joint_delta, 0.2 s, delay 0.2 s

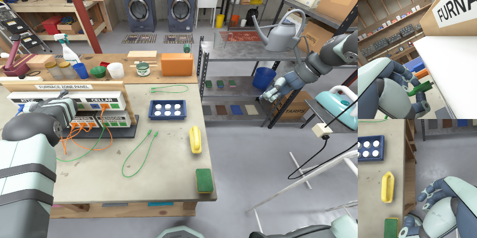R joints 167 43 4 92 34 -60 13, 459 -332 351, -19 80 -57, 59 -37 -72, 20, tips 14 17 91, 14 62 92, 5 37 62, -8 34 55. L joints 103 10 -10 47 44 -5 59, 680 529 197, 47 36 -80, -1 -91 -42, 1, tips 13 -28 90, 16 -47 91, 6 -38 52, -8 -37 47. Torso joints 825. Base. Head -8 49. Camera 129 -12 676, 65 -10 -75, -15 -99 0

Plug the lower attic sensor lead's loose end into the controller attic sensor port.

R493499502494498498500501t500500500i500500500m500500500r500500501 L476493498454507475498499t505482490i504516488m500500500r500500500 B500500500
